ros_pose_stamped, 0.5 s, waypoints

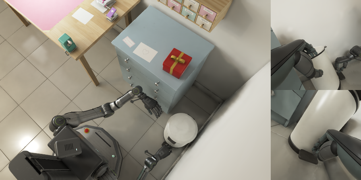R 553 -447 81, 52 -10 -85, 83 -16 53, 0, tips 17 52 145, 26 63 150, 4 61 149, -15 61 145, -33 64 130. L 650 -207 359, -18 -65 -74, -5 76 -65, 66, tips 18 -14 148, 25 -97 149, 4 -98 149, -15 -98 145, -33 -101 130. Camera 292 -436 2035, 24 27 -93, 66 -75 -5
right_pose: {position: {x: 0.5532, y: -0.4469, z: 0.0814}, orientation: {x: 0.742, y: 0.611, z: 0.177, w: 0.214}}
right_gripper: {position: 0.0000}
right_thumb: {thumb_x: 0.0167, thumb_y: 0.0521, thumb_z: 0.1454}
right_index: {index_x: 0.0263, index_y: 0.0625, index_z: 0.1496}
right_middle: {middle_x: 0.0042, middle_y: 0.0613, middle_z: 0.1490}
right_ring: {ring_x: -0.0150, ring_y: 0.0612, ring_z: 0.1449}
right_little: {little_x: -0.0327, little_y: 0.0636, little_z: 0.1304}
left_pose: {position: {x: 0.6500, y: -0.2070, z: 0.3594}, orientation: {x: -0.009, y: -0.934, z: 0.346, w: 0.092}}
left_gripper: {position: 0.0662}
left_thumb: {thumb_x: 0.0177, thumb_y: -0.0137, thumb_z: 0.1483}
left_index: {index_x: 0.0250, index_y: -0.0975, index_z: 0.1495}
left_middle: {middle_x: 0.0045, middle_y: -0.0979, middle_z: 0.1494}
left_ring: {ring_x: -0.0146, ring_y: -0.0978, ring_z: 0.1448}
left_little: {little_x: -0.0329, little_y: -0.1009, little_z: 0.1303}

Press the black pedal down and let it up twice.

right_pose: {position: {x: 0.5528, y: -0.4466, z: 0.0611}, orientation: {x: 0.742, y: 0.611, z: 0.177, w: 0.214}}
right_thumb: {thumb_x: 0.0167, thumb_y: 0.0564, thumb_z: 0.1434}
right_index: {index_x: 0.0260, index_y: 0.0600, index_z: 0.1486}
right_middle: {middle_x: 0.0048, middle_y: 0.0595, middle_z: 0.1485}
right_little: {little_x: -0.0326, little_y: 0.0637, little_z: 0.1304}
left_pose: {position: {x: 0.6499, y: -0.2072, z: 0.3593}, orientation: {x: -0.009, y: -0.934, z: 0.346, w: 0.092}}
left_gripper: {position: 0.0666}
left_thumb: {thumb_x: 0.0179, thumb_y: -0.0133, thumb_z: 0.1483}
left_index: {index_x: 0.0250, index_y: -0.0977, index_z: 0.1495}
left_middle: {middle_x: 0.0045, middle_y: -0.0981, middle_z: 0.1494}
left_ring: {ring_x: -0.0145, ring_y: -0.0980, ring_z: 0.1448}
left_little: {little_x: -0.0328, little_y: -0.1008, little_z: 0.1303}
